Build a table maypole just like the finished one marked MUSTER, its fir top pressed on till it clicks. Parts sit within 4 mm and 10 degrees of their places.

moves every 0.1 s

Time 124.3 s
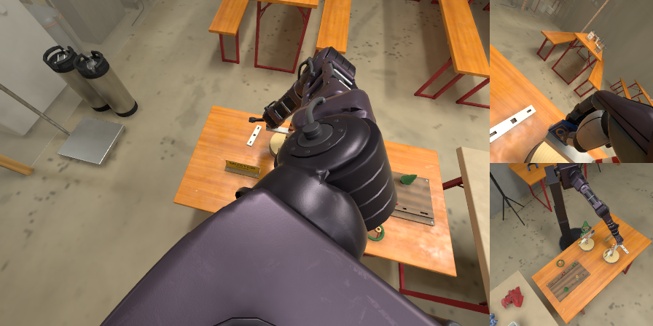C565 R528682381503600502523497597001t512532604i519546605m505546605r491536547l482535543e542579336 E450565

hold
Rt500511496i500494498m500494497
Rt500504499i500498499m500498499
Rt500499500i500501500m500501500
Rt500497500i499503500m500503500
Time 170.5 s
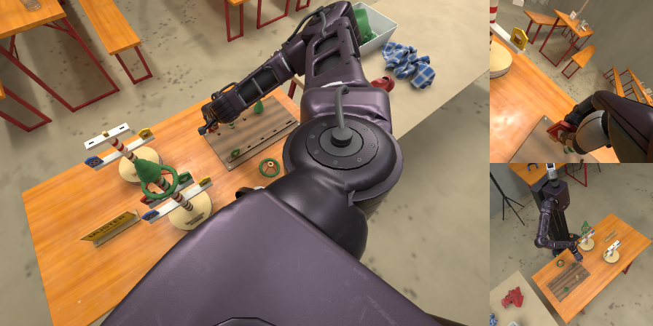C565 R469644353500600501443499582001t513531604i521544605m504545605r491535547l482535543e537562343 E450565

R448476484501500500500
R448477484
R447477485
R447477484e451492499
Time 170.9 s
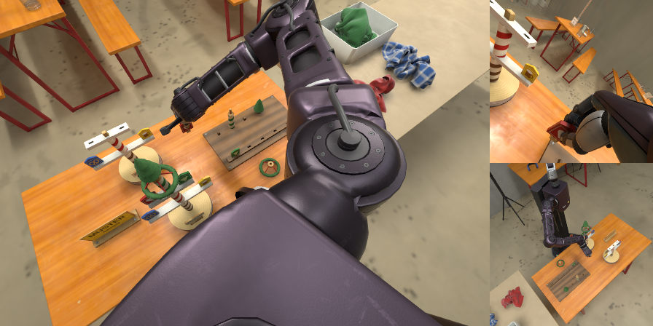C565 R449635347500600502443499582001t513531604i521544605m504545605r491535547l482535543e520560345 E450565

R447476484501500500500e449489496
R448476484e450488493
R447476484e452490490
R448476484e454491487
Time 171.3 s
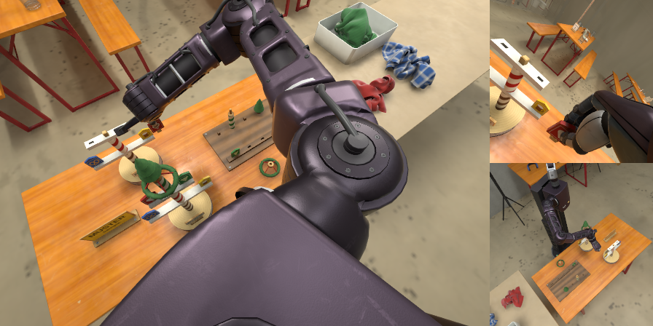C565 R428626342501600502444498583001t513531604i521544605m504545605r491535547l482535543e501556343 E450565

R447476484e454490484
R448477484501500500500
R448477484
R447478483
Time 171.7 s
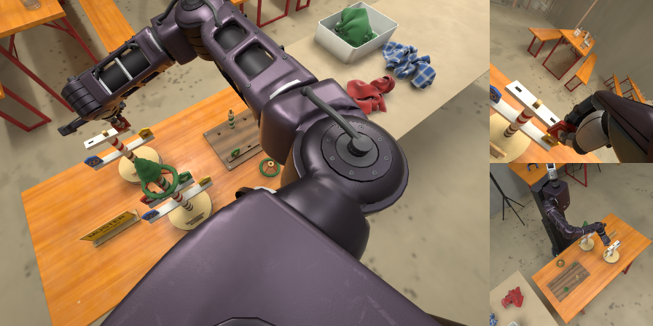C565 R408617336501600503444498583001t513531604i521544605m504545605r491535547l482535543e483552336 E450565

R446481483
R447490483
R451501485
R466514489
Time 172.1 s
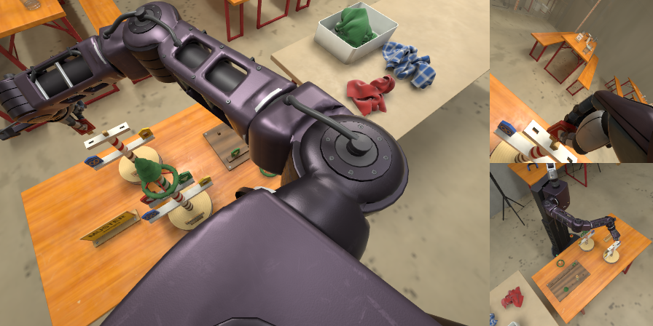C565 R387613331501600503444499583001t513531604i521544605m504545605r491535547l482535543e466554322 E450565

R483521494
R496517498502500501500
hold
hold
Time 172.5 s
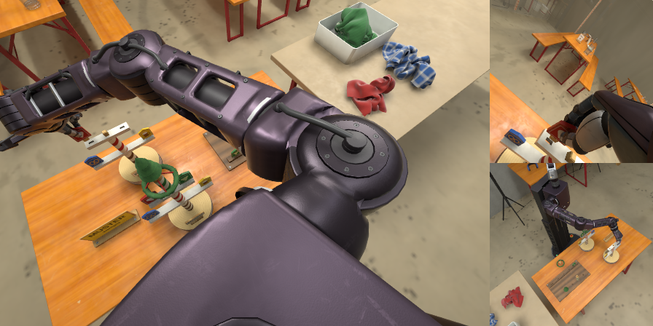C565 R383619329501600504444497583001t513531604i521544605m504545605r491535547l482535543e462558317 E450565

R501500499500500500500i497490496m500493496r500501500
hold
hold
R500501499500501500500
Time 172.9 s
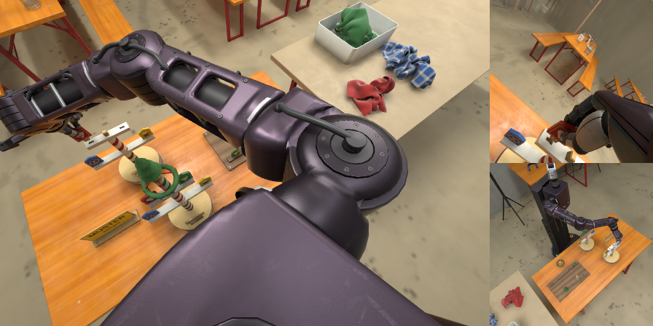C565 R383619330501600504444497583001t513531604i520544605m505545605r491536547l482535543e462558317 E450565

R501503499500503500500
R501505498500504500500
R501505498500504501500
R501505498500503501500
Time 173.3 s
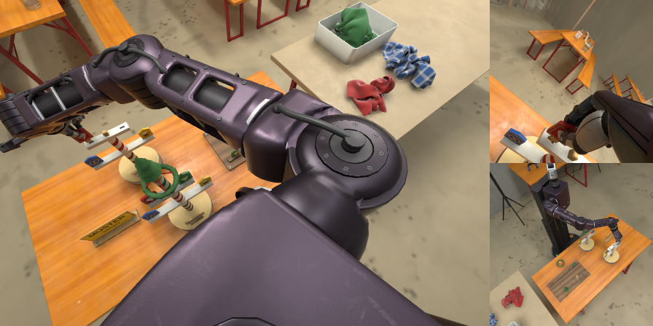C565 R383621329501600504447497585001t513531604i520544605m505545605r491536547l482535543e461560316 E450565

R501505499
R500505499
R500505499
R500504499
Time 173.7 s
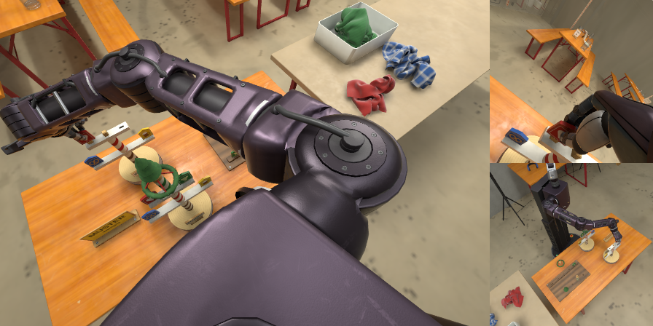C565 R383623329500600504449497586001t513531604i520544605m505545605r491536547l482535543e461561316 E450565

R501504499
R501505499
R501505498
R501504498
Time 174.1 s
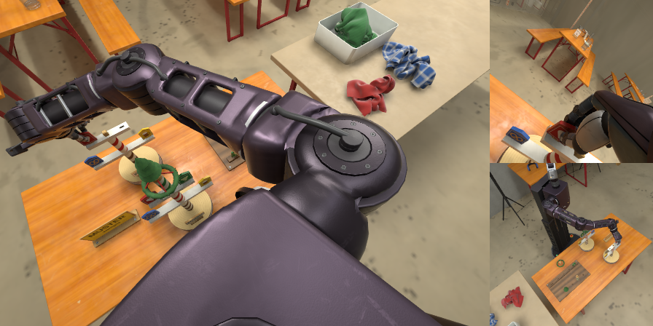C565 R383625329500600504449497586001t513531604i520544605m505545605r491536547l482535543e461562315 E450565

hold
hold
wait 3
R501499498
hold
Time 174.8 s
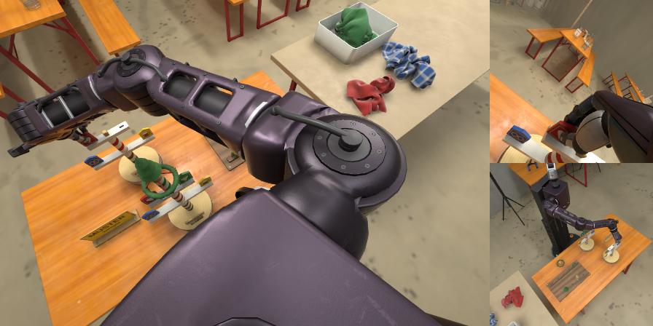C565 R384626329500600504449497586001t513531604i520544605m505545605r491536547l482535543e461563315 E450565

hold
hold
E508495
E532483
E564467
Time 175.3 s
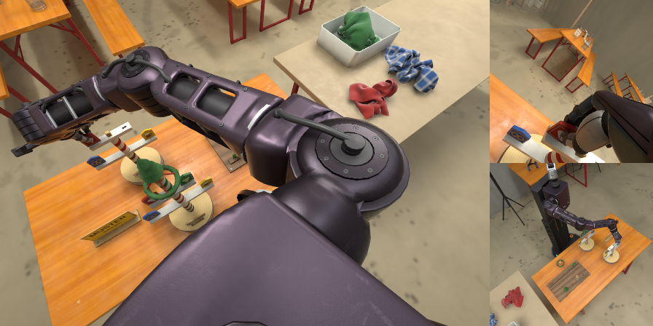C564 R387626332500600504451497587001t513531604i520544605m505545605r491536547l482535543e464563316 E452564

E592454
E602449
E589456
E559471
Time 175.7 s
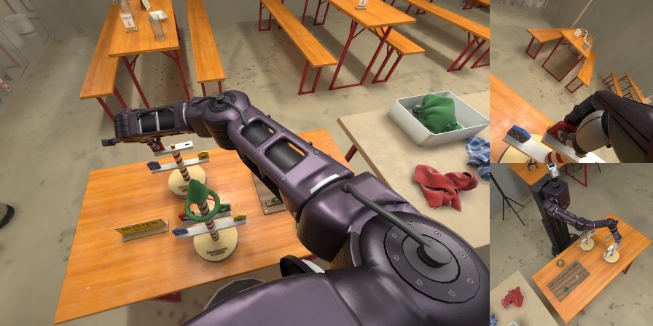C553 R432629364502600503488497599001t513531604i520544605m505545605r491536547l482535543e497566320 E474553

hold
hold
hold
hold
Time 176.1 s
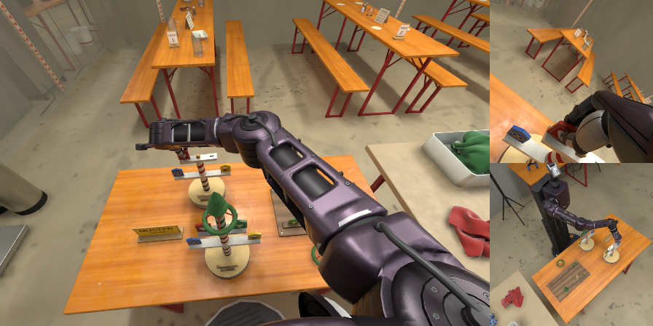C550 R446630370502600503498497600001t513531604i520544605m505545605r491536547l482535543e506567319 E480550

Rt503514495
hold
Rt502511497i498493497m500495498
Rt500504499i499497499m500498499
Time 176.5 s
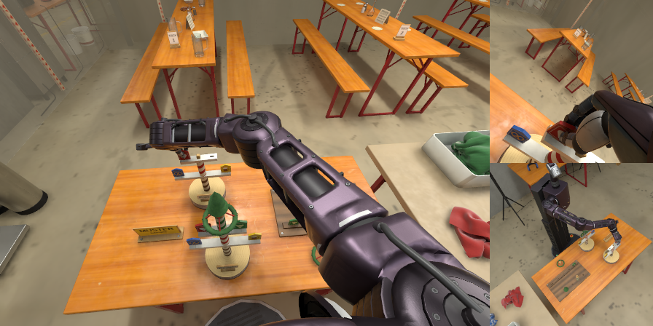C550 R446630370502600503498497600002t513530604i520544605m505545605r491536547l482535543e506567319 E480550

Rt500499500i500501500m500501500
Rt500497500i500503500m500503500
Rt500495500i500505500m500505500
Rt500492500i500512500m500510500r500498502l500499503
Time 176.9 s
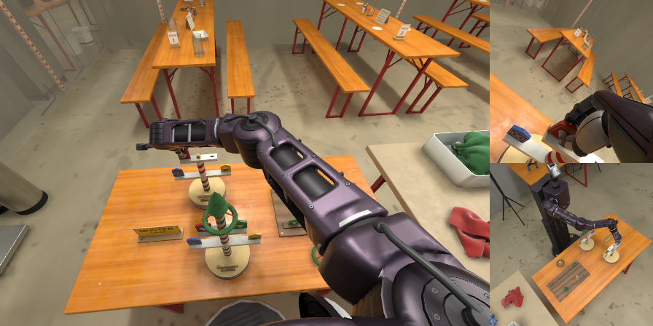C550 R446630370502600503498497600010t513526604i520548605m505549605r491536547l482535543e506567319 E480550

Rt500495500i500510500m500508500r500497503
Rt500498500i500506500r500500504l501498505
Rr500500503l500499502
Rt500501500r500500502
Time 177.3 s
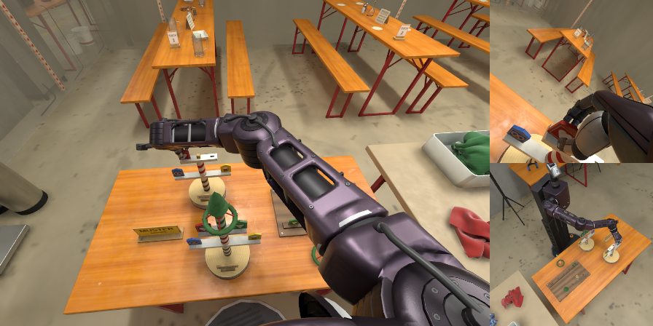C550 R446630370502600503498497600020t513523604i520556606m505556605r491534552l481533547e506567319 E480550

Rr500500502l500500501
Rr500500502
R500498499
R500489499r500500502l501500501
R502480498t500499500i499501500m500501500l501500501
R514474496l500500501
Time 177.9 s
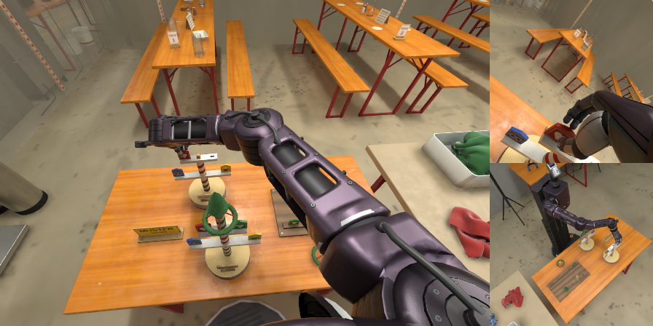C550 R446627370502600503498497600020t513523604i520556606m505556605r491534554l482533549e508565320 E480550

R528474495i500501500r500500501l500500501e535479514
R544487494499500500500e549484514
R552503492499499500500e555493511
R556516491e556502507
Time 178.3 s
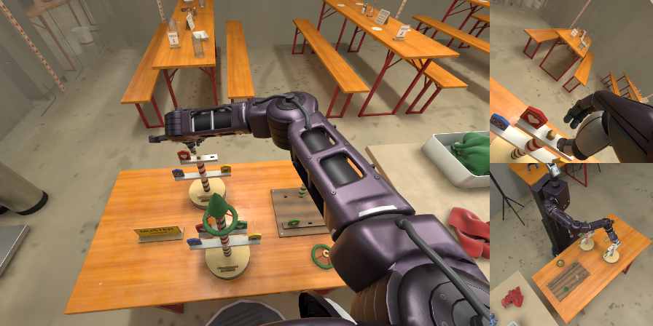C550 R461622368502600503498497600022t513522604i520557606m505557605r491534555l482533549e524560325 E480550

R556521491499499500500e553507503
R555522491e551508499
R553524489499499500500e548507496
R552524487
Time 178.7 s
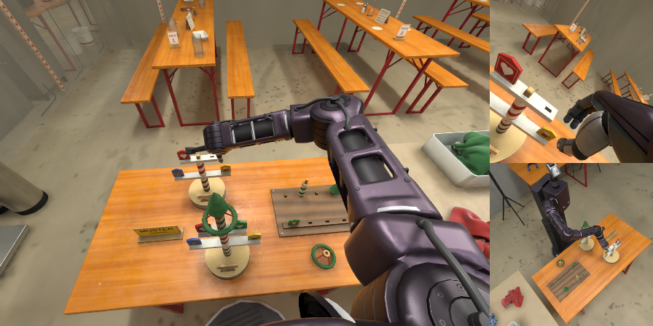C550 R482630365501600502496498600022t513522604i520557606m505557605r491534555l482533550e544562325 E480550

R552524485499499500500
R551523483
R550524480
R550524478499499500500
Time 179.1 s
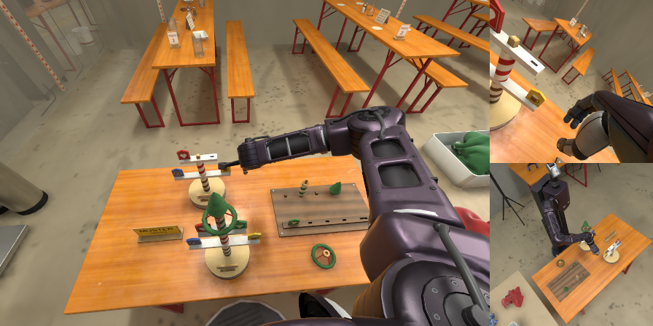C550 R502639359501600502496498600022t513522604i520557606m505557605r491534555l482533550e562566320 E480550

R548524476e540505480
R548524474
R546523472500499500500
R545524471
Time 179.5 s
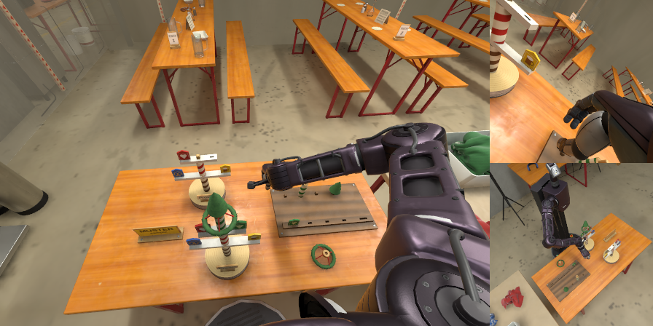C550 R521649349501600501494499600022t513522604i520557606m505557605r491534555l482533550e577569312 E480550

R544525470
R543528471499499500500
R541530471
R538535474e515507483
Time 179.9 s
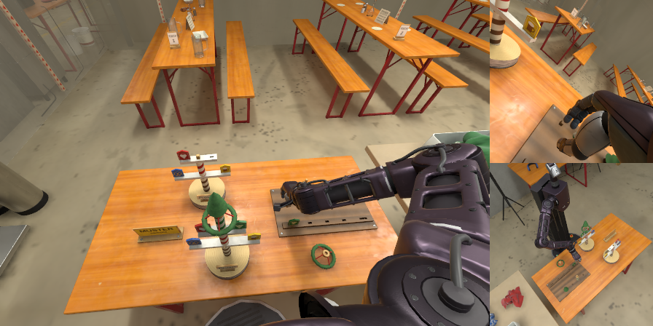C550 R537660338501600500493500600022t513522604i520557606m505557605r491534555l482533550e588571302 E480550

R532539477
R520537486500499500500
R509532493
R501518498
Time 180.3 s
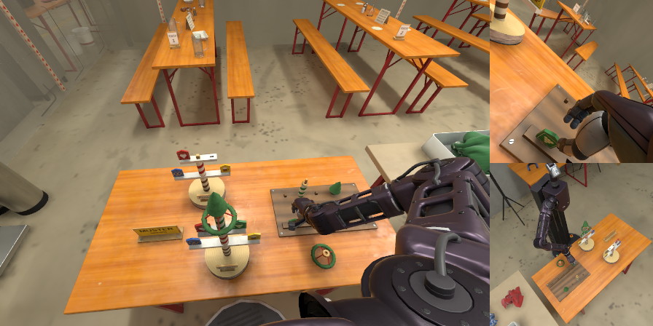C550 R547674332500600500492500600022t513522604i520557606m505557605r491534555l482533550e589577299 E480550

R499507500
hold
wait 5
R499500500
hold
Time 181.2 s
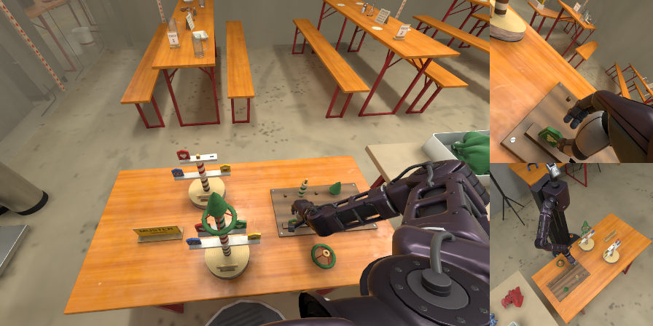C550 R547676332501600500492500600022t513522604i520557606m505557605r491534555l482533550e588578299 E480550

hold
hold
R499508501
R499516502500500501500
R499521501
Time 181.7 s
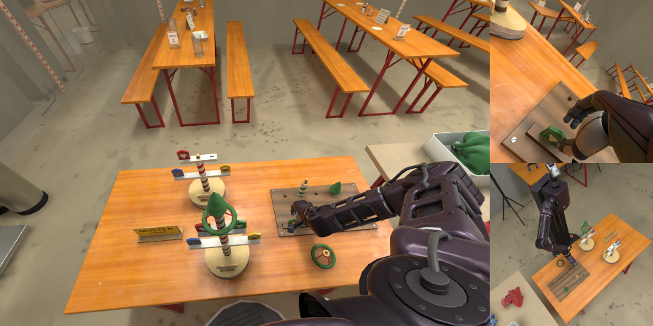C550 R547679332500600500492500600022t513522604i520557606m505557605r491534555l482533550e587580300 E480550

R499519500
R499516500
R499511500e492507503
hold
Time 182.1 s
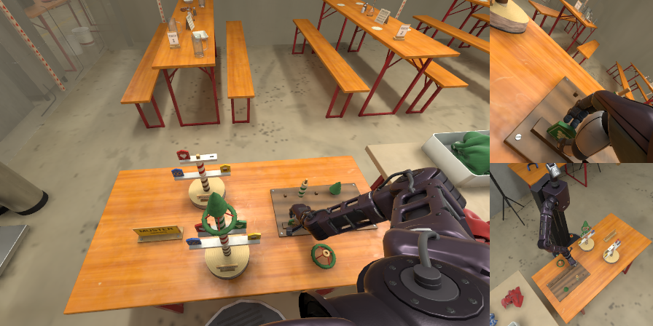C550 R547685333500600500492500600022t513522604i520557606m505557605r491534555l482533550e583585300 E480550

R499502499
R499500499
Rt500505500i500494500m500495500
hold
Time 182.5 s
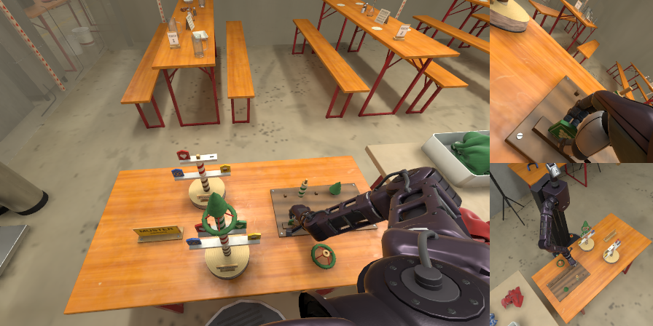C550 R546686332500600500492500600020t513523604i520556606m505556605r491534555l482533550e583585301 E480550

Ri500494500m500495500
Rt500504500i500493500m500495500
Rt500504500i500494500m500495500
Rt500504500i500493500m500495500
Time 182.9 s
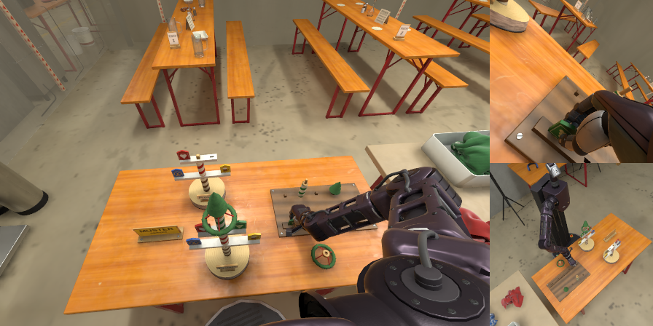C550 R546686332500600500492500600007t513529604i520547606m505549605r491534555l482533550e583585301 E480550

Rt500504500i499494499m500495500
Rt499500500i499496499m500495500
Rt500504499i499496499m500499499
Rt501511496i499495498m500498498r500500499l501500499
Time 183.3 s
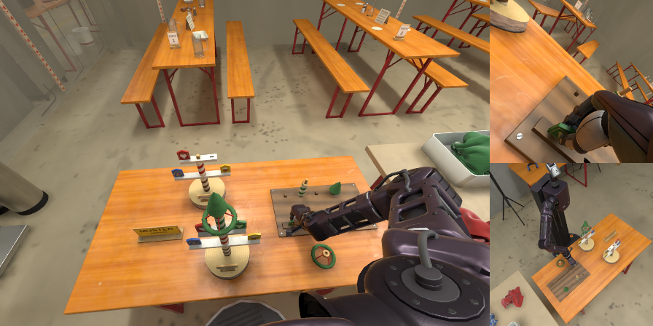C550 R546686333500600500492500600004t512528605i520544606m505545606r491534555l482533550e583585301 E480550

Rt502517494i498492497m500496497r500500498l501500498
Rm500494497
Ri497491496m499493496r500500498l500500498
Rr500500498l500500498
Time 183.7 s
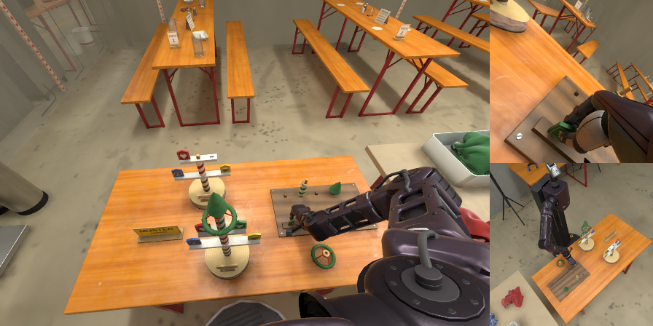C550 R546686332500600500492500600001t513531604i520544606m506546605r492534553l482533548e583585300 E480550

Rr500500498
Rt502515494i498491497m500494497r500500498l500500498
hold
Rr500500498l500501498
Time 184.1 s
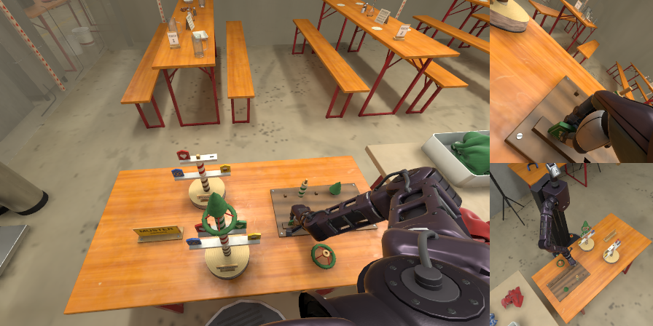C550 R546686332500600500492500600001t513531604i521544606m505546605r492534551l482533545e583585300 E480550

R500498500
R501495500r500501498l500501498
R500490499
R500485499
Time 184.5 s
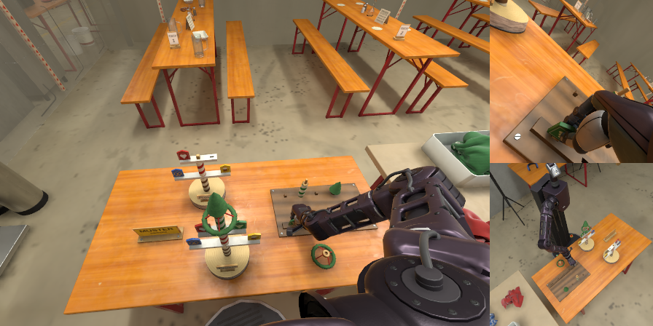C550 R547684332500600500492500600001t513531604i521544606m506546605r492535549l482534543e584584300 E480550

R500485499r500501498l500501499
R500491500499500499500
hold
hold
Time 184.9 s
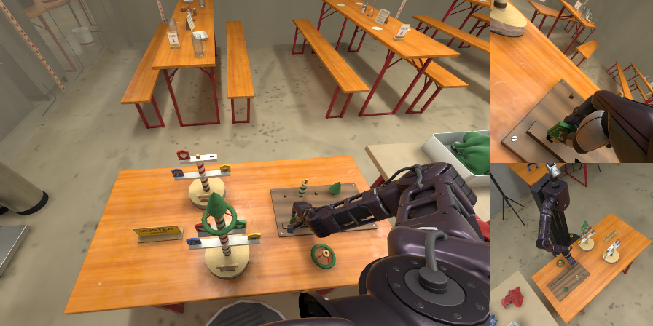C550 R547681333500600499492501600001t513531604i521544606m506546605r492536547l482535542e586581300 E480550

hold
R489490509501501500500
R478479519
R468470528501501501500
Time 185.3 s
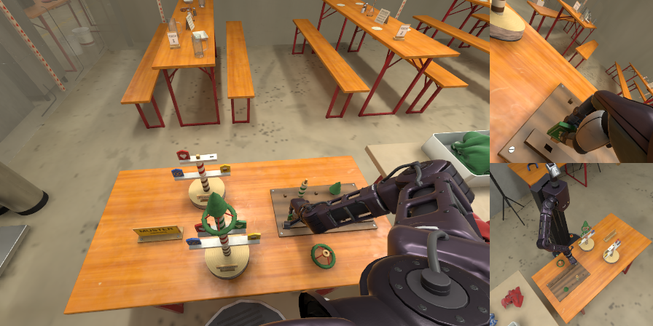C550 R543677336500600500493500600001t512531604i521544606m506546605r492536547l482535542e584580302 E480550

R464467532500502501500e485485520
R461465534501502501500e481485522
R462464534501502500500e479484522
R460464532e478486520
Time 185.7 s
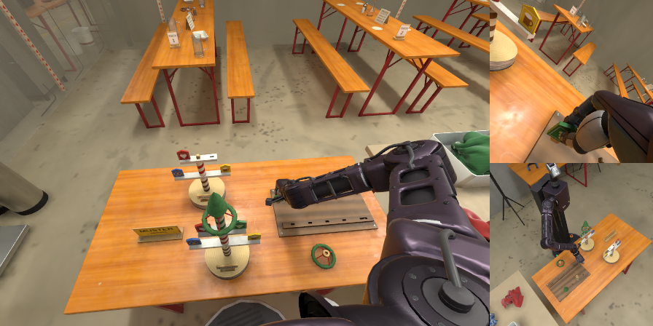C550 R529664349499600501495499600001t512531604i521544606m506546605r492536547l482535542e578574310 E480550

R459463530501502500500t503515495m499493497e476485520
R457463527501502501500e473484520
R456463525501502501500e472486518
R454463522e470485517
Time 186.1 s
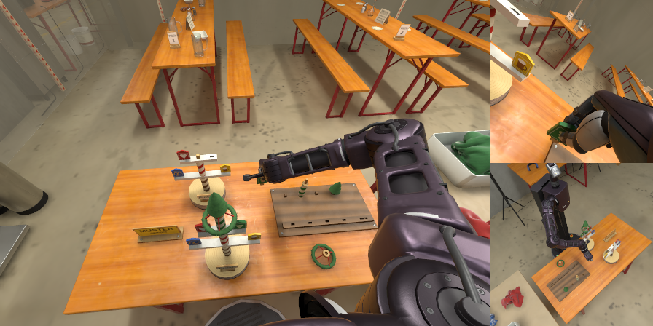C550 R513650360498600502498498600001t513531604i521544606m505546605r492536547l482535542e568568317 E480550

R453463519501502500500e467486516
R452463516501502500500e465485515
R451464513502502501500e464485513
R450464511
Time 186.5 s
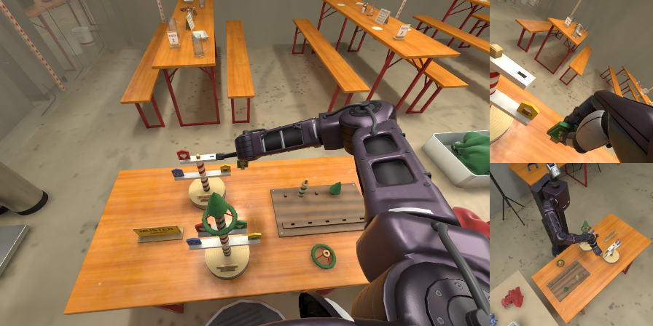C550 R495636367498600503500497600001t513531604i521544606m505546605r492536547l482535542e554562323 E480550

R449464509501502501500
R449465509501502500500
R451470508501502500500
R463487506
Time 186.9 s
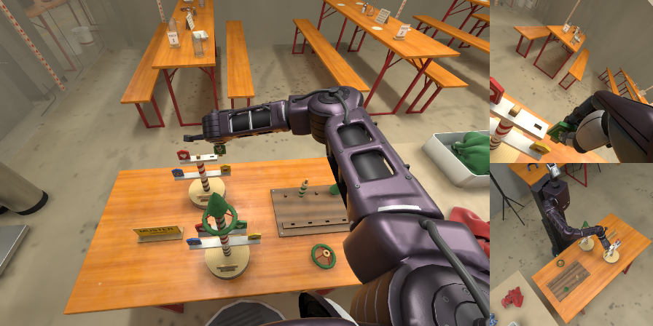C550 R476623372497600504502496600001t513531604i521544606m505546605r492536547l482535542e538558326 E480550

R478505503501501501500
R490511501
hold
hold
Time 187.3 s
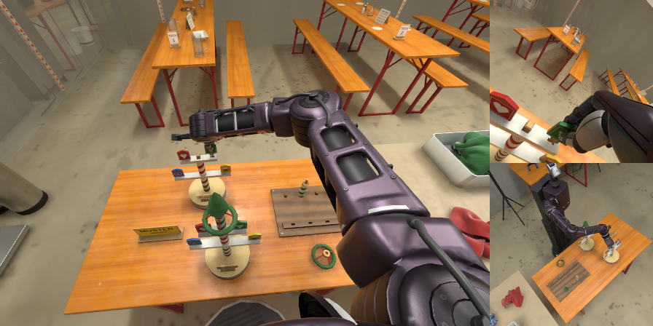C550 R470625373496600505503495600001t513531604i521544606m505546605r492536547l482535542e532560326 E480550

hold
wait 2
R500499498
hold
R500499498
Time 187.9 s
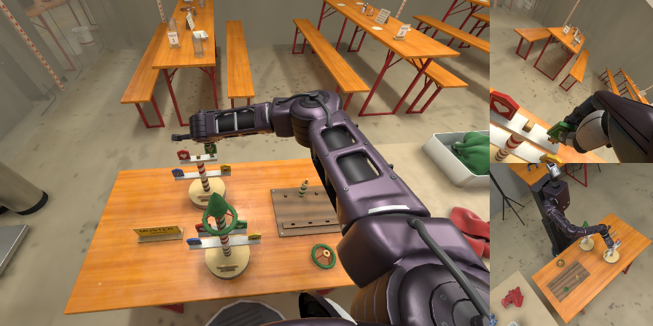C550 R470625373496600505503495600001t513531604i521544606m505546605r492536547l482535542e532560326 E480550

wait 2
R499500499500499499500
R499502499500498499500
R499503500500497498500
R499504500500497498500e497498500
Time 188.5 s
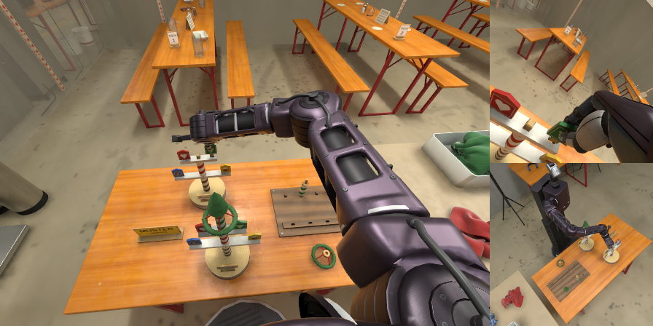C550 R470625373497600505501495600001t513531604i521544606m505546605r492536547l482535542e532561326 E480550

R498504500t504515494
R499504499
R499504498500499500500
R500504498
